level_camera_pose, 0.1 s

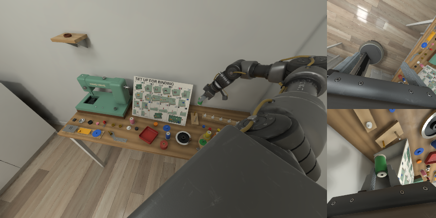R 257 558 615, -37 90 23, -51 1 -86, 30. L -425 260 0, 0 100 0, -1 0 100, 110. Base. Camera 741, 0 73 68, 100 0 0
R564640404463590523449501414030 L394565250500600500499500600110 B500500500

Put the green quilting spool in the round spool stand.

R564638397459590515465500406021
